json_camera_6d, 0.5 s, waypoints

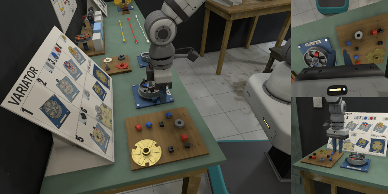R 57 -3 586, 10 75 66, 2 66 -75, 24. Camera 451, -9 -75 -66
{"arm": {"position": [0.057, -0.003, 0.586], "rotation": [0.995, -0.088, -0.045, 0.024, 0.656, -0.754], "gripper": 0.024}}

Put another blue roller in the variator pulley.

{"arm": {"position": [0.068, 0.035, 0.568], "rotation": [0.979, -0.191, 0.072, 0.179, 0.633, -0.753], "gripper": 0.024}}
